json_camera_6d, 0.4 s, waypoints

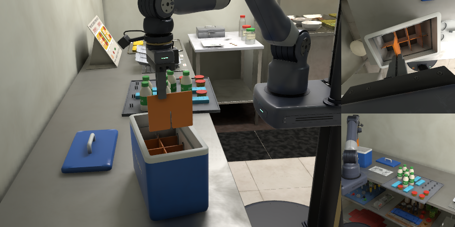R -23 -51 953, 4 92 39, -25 -37 89, 2. Base. Camera 629, -4 -92 -39
{"arm": {"position": [-0.023, -0.051, 0.953], "rotation": [-0.967, 0.134, -0.216, -0.251, -0.371, 0.894], "gripper": 0.002}, "base": [0.000, 0.000, 0.000]}

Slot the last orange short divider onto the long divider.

{"arm": {"position": [-0.023, -0.052, 0.953], "rotation": [-0.967, 0.134, -0.216, -0.251, -0.370, 0.895], "gripper": 0.000}, "base": [0.000, 0.069, -0.002]}
